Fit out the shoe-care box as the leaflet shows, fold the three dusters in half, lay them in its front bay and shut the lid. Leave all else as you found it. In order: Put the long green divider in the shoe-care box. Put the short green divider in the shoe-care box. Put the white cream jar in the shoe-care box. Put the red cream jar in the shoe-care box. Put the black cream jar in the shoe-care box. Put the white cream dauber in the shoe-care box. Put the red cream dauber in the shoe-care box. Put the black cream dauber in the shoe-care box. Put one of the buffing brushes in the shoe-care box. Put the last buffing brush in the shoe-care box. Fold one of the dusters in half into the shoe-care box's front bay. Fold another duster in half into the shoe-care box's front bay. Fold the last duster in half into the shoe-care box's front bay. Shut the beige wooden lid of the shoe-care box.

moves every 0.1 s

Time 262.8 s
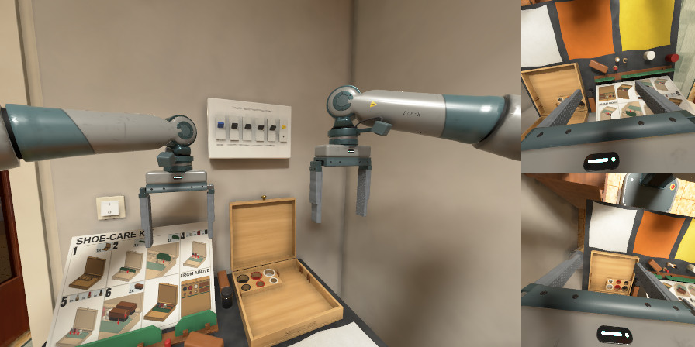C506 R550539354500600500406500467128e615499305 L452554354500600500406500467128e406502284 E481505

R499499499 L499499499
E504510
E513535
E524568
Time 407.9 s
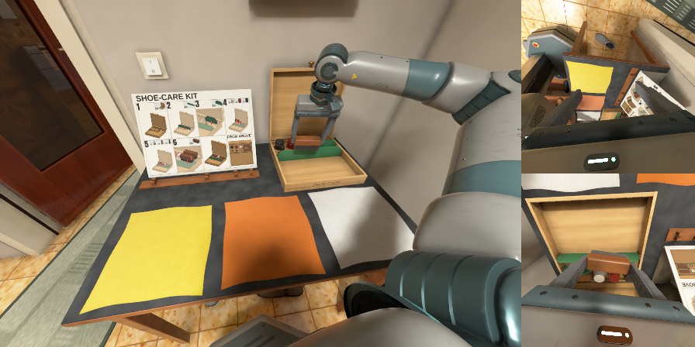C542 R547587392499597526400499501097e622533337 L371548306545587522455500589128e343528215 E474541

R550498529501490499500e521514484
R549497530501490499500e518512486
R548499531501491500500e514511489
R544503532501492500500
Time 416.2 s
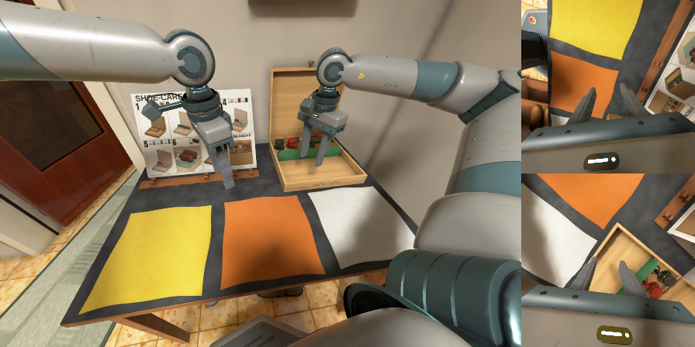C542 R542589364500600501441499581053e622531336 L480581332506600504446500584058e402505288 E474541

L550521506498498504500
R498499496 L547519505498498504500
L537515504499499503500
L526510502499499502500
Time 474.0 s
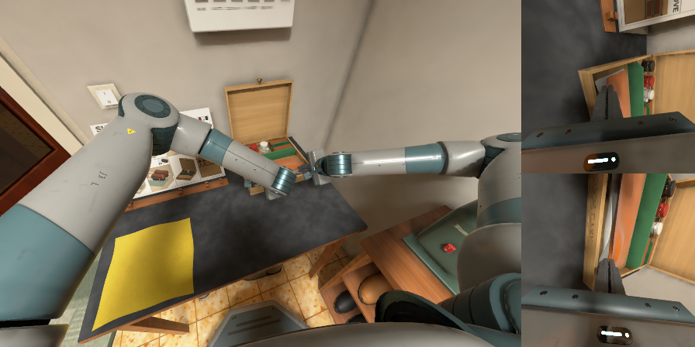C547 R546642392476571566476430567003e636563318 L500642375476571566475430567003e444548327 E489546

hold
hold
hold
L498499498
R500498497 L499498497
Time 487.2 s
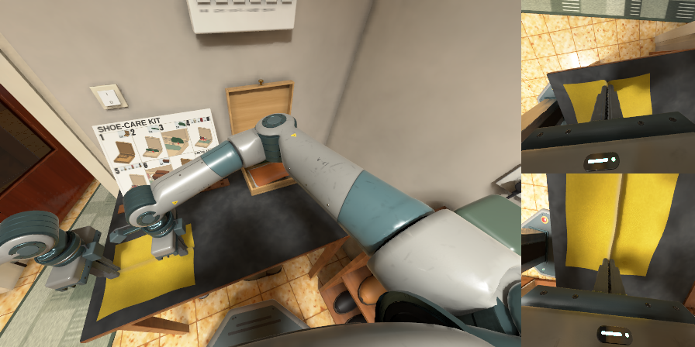C547 R439647301500600500467500595003e513563340 L393647285501600500467500594003e336554226 E489546

R502459500 L502459500
R504456501 L503456501
R507456505 L507456505
R512458509 L511458509e502483515
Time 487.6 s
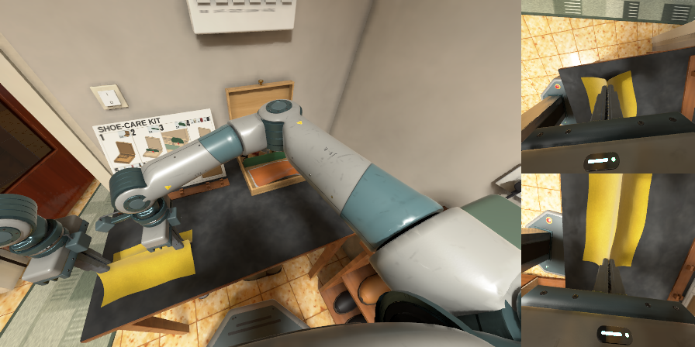C547 R440634301500600500468500595003e514555342 L394634285501600501467499594003e336551224 E489546

R517461514 L516461513
R521464517 L520464517
R526470519 L526470518
R530476520 L530476520
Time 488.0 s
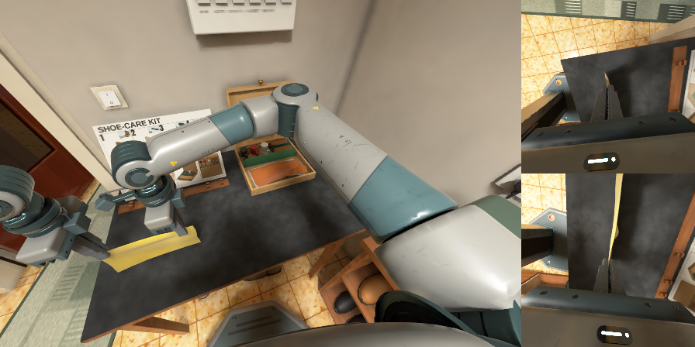C547 R446622307500600500468500595003e522547345 L399622291500600500467500594003e337545234 E489546

R535485520 L535485520
R539491520 L539491520
R541496520 L542496520e519482556
R543498520500499499500 L543497520e521484555
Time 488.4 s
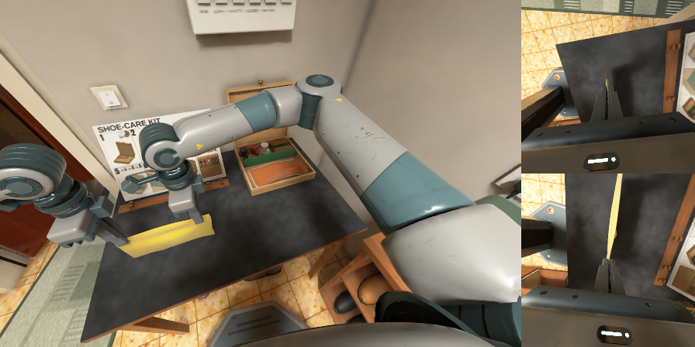C547 R458618314500600500467500595003e536545349 L411618298500600500467500594003e342539251 E489546

R543498521 L543498520e523487554
R543498521 L542498520e526488552
R543498520 L542498520e528491551
R543498520 L543498519e531492550
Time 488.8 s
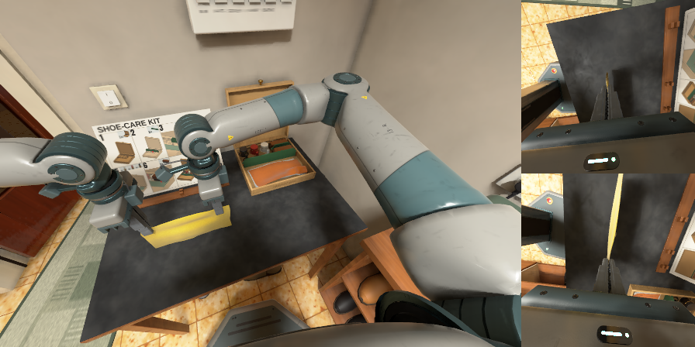C547 R472617321500600500467500594003e551544351 L425617305500600500467500594003e350534269 E489546

R543498520 L543498519e533493548
R543498520 L543499520
R543499520 L542498520
R543499520 L542498520
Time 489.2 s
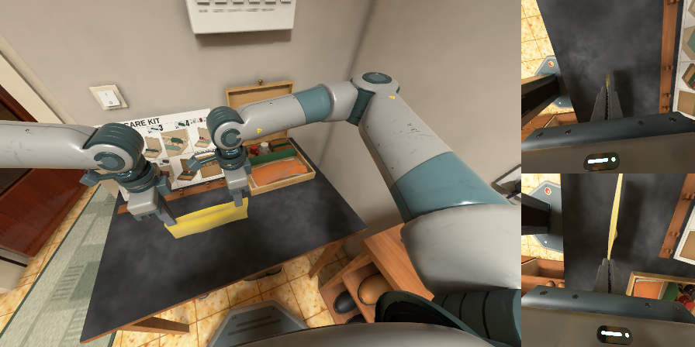C547 R485617328500600500467500594003e567545351 L439617311500600500467500594003e361531285 E489546

R542499521 L543498520
R542498520 L543498520
R542498520e547500491 L542499520
R543498520e546500489 L542498520
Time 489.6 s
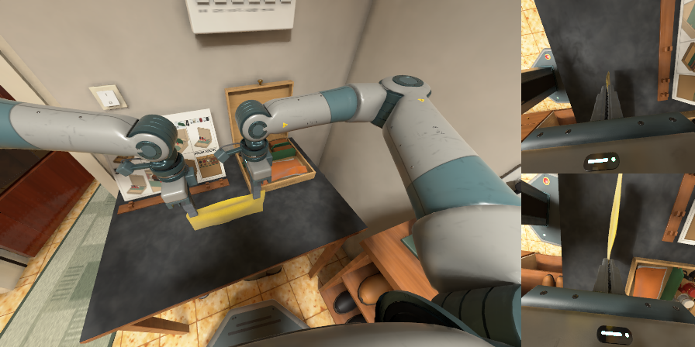C547 R499617335500600500467500594003e583545349 L453617319500600500467500594003e373530298 E489546

R543498520e547499487 L542498520
R542498520 L542498520e540498528
R542498520 L542498520500499500500e540497526
R542498521 L542498520
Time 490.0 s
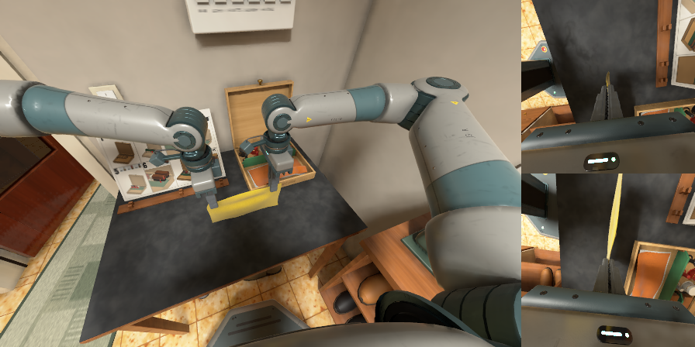C547 R513616342500600500467500594003e598545344 L467616326500600500466500594003e386529308 E489546

R542498520 L542498520
R542498520 L541499520
R542498520 L541498520
R541498520 L541498519
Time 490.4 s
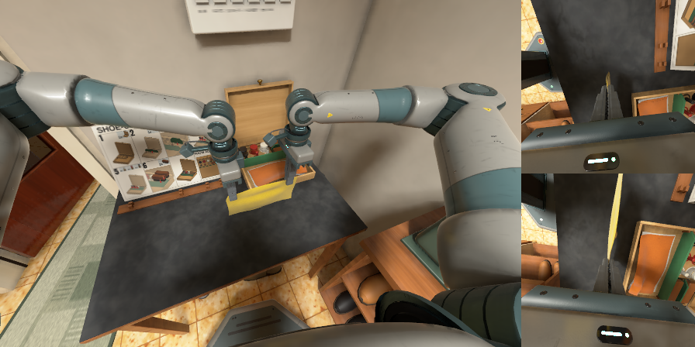C547 R527616349500600500467500594003e611546338 L481616333500600499466501594003e400530315 E489546

R541498520 L541498519
R541498520 L541498520e541501514
R541498520501499499500 L541498520
R541498520 L541498520
